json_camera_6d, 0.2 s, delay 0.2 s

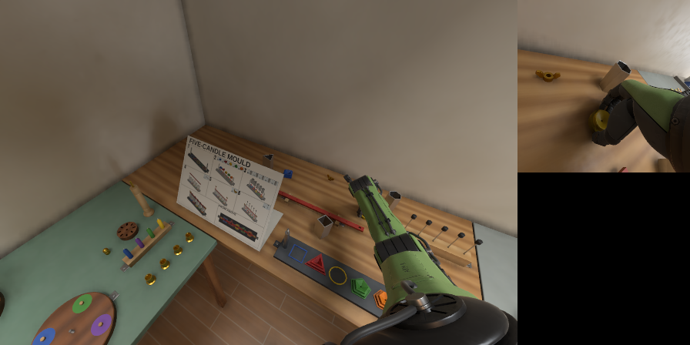R 443 166 859, 0 72 69, 98 -14 15, 45, tips 15 15 125, 24 74 125, 6 75 126, -10 41 66. Base. Camera 1510, 0 -72 -69
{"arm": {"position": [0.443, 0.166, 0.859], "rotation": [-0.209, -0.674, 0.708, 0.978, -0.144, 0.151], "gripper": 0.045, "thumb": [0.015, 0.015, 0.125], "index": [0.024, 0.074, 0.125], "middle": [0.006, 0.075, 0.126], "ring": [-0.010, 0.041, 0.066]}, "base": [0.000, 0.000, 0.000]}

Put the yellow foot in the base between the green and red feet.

{"arm": {"position": [0.442, 0.166, 0.859], "rotation": [-0.209, -0.674, 0.708, 0.978, -0.144, 0.151], "gripper": 0.027, "thumb": [0.016, 0.032, 0.122], "index": [0.023, 0.069, 0.124], "middle": [0.006, 0.068, 0.123], "ring": [-0.010, 0.041, 0.063]}, "base": [0.000, 0.000, 0.000]}
